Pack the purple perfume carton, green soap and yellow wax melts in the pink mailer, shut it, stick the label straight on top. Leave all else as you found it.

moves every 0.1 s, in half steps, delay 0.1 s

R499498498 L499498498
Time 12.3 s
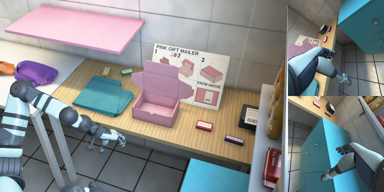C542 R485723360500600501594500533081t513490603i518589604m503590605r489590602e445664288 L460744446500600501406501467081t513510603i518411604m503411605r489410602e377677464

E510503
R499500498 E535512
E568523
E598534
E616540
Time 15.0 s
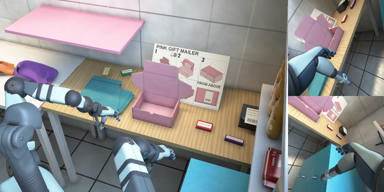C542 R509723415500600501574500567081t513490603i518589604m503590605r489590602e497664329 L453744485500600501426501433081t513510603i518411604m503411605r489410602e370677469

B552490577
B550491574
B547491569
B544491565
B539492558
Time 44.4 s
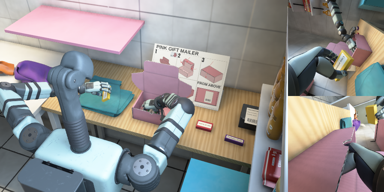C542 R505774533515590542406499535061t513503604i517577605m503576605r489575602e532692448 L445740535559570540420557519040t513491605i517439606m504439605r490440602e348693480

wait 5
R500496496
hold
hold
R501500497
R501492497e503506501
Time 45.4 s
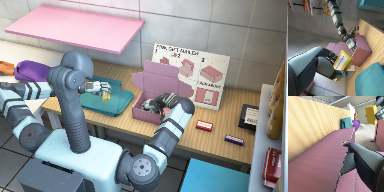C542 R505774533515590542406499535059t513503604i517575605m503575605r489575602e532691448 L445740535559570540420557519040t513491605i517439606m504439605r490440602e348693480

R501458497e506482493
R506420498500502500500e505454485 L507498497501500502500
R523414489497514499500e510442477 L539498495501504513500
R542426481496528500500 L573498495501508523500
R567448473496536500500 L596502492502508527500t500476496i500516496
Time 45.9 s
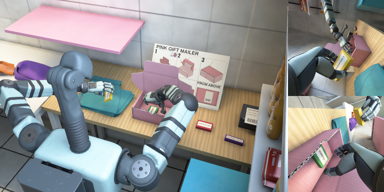C542 R508759531518590539409500542059t513503604i517575605m503576605r489575602e534682444 L450740535556574538417552521040t513491605i517439606m504439605r490440602e351691482

R582466467496536500500t500502500i500499500m500498500r500499500 L601508490501508530500
R587478463496536500500t500505500i500495500m500495500r500495500 L600510491499510530500t500473494i499518495m500508497r500502500
R588486461497536499500 L597510489497510529500t501470493i499519494m500509497
R590490460497536499500t500501500i501500500m500499500 L599514489494510528500t501468492i499520494
R591496459498536501500t500508500i500496500m500498500e532498461 L598516493492510529500t502468492r500503500
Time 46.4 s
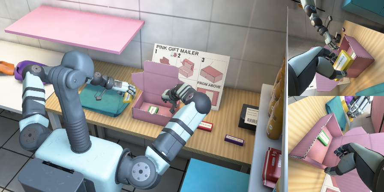C542 R529752523529591529426502568052t513507604i517572605m504572605r489572602e542672432 L475743533538586534409530528039t513491605i517439606m504439605r490441602e379679492

R591502457498536501500t500501500i500499500e533504463 L596518498493510531500m500510497
R589502458497536499500t500506500i500496500e528504467 L595520501491508532500
R581504459499534498500t500498500i500499500 L581524504490508528500
R573506462500532500500 L566528508490508523500
R571506463500532500500i500501500 L543518505494506517500
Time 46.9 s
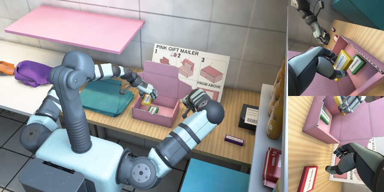C542 R556753511537592515456503590046t513511605i518569605m504570605r489570602e551672421 L502751533513597522407504536039t513491605i517439606m503439605r489441602e416682492

R576508459499534498500 L517504500
R575510455500536500500 Lt502473494i500517495m500508497
R573510456500536500500 Lt501478496i500515496m500507498
R573512456500536500500 L496498500t501477496
R573516456502536499500 Li499514496
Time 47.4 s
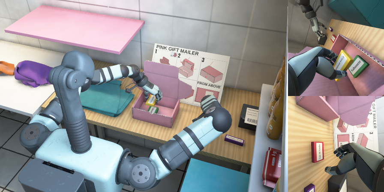C542 R575756500539592504484503599048t513509605i518570605m504570605r489570602e555673414 L506752533508598520407500537039t513491604i518440606m503439605r489441602e427688489

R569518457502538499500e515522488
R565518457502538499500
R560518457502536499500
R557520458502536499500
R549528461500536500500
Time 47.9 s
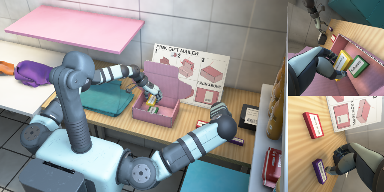C542 R596762487538592490523501597048t513509605i518570605m504570605r489570602e559677409 L506752533508598520407500537040t513492604i517440606m503439605r489441602e427688489

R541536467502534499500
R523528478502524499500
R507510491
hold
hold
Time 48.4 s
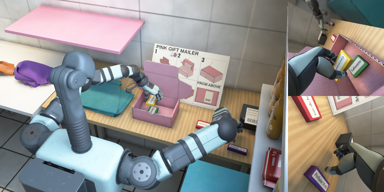C542 R604768481535592483543500590048t513509605i518570605m504570605r489570602e560682411 L506752533508598520407500537040t513492604i517440606m503439605r489441602e427688490

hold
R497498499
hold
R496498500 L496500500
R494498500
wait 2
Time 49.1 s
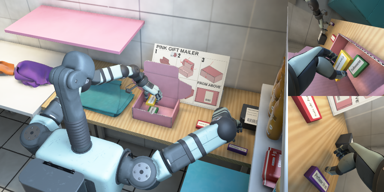C542 R604768481535592483542500591048t513509605i518570605m504570605r489570602e560682411 L506753534508598520407500537040t513492604i517440606m503439605r489441602e427688490

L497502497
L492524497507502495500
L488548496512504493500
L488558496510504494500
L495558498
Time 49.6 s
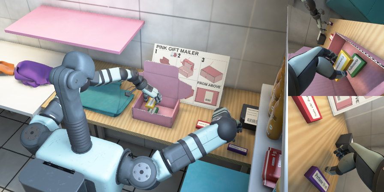C542 R604768481535592483542500591048t513509605i518570605m504570605r489570602e560682411 L506756533510597523408501538040t513492604i517440606m503439605r489441602e425689491

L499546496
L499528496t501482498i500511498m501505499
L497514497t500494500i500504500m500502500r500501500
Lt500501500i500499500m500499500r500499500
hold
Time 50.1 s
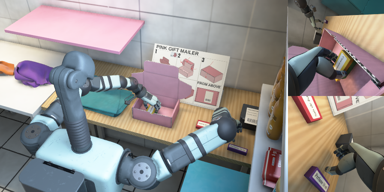C542 R604768481535592483542500591048t513509605i518570605m504570605r489570602e560682411 L505769534512596526408501540040t513492604i517439606m504439606r489441602e425696492

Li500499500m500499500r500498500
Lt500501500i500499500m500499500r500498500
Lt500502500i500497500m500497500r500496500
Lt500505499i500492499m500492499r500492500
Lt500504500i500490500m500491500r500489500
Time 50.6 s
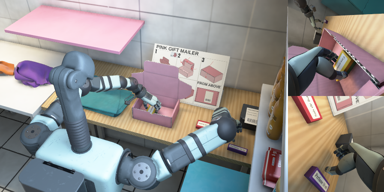C542 R603768481535592483542500591048t513509605i518570605m504570605r489570602e560682411 L505769534512596526408501540044t513494604i517437606m503437606r489439602e425696492

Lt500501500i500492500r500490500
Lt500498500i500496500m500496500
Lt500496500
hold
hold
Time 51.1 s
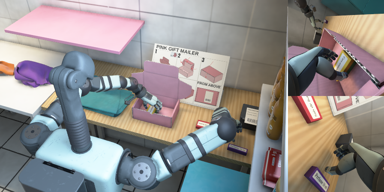C542 R603768481535592483542500591048t513509605i518570605m504570605r489570602e560682411 L505769534512596526408501540055t513495604i517427606m503427605r489427602e425696492

R486492497491510493500 L496456500
R477486496480520488500 L496420500498498501500
R469478497478522487500 L495436498490486497500
R467474494480522487500 L496472495484474493500
R474466484480522487500 L496486495483468494500
